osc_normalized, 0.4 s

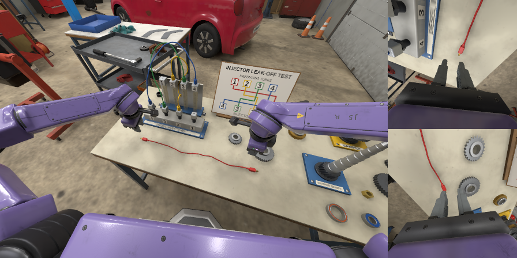R 396 -193 137, 13 -18 -97, 93 -31 18, 26. L 480 305 104, 20 17 -96, -98 7 -19, 26. Base. Camera 124 8 584, 61 6 -79, 10 -99 0

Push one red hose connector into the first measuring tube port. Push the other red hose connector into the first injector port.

[-0.118, -0.122, -0.375, -0.175, 0.265, 0.121, 0.45, -0.029, -0.044, -0.214, 0.236, 0.195, -0.128, 0.45, 0.000, 0.000, 0.000]
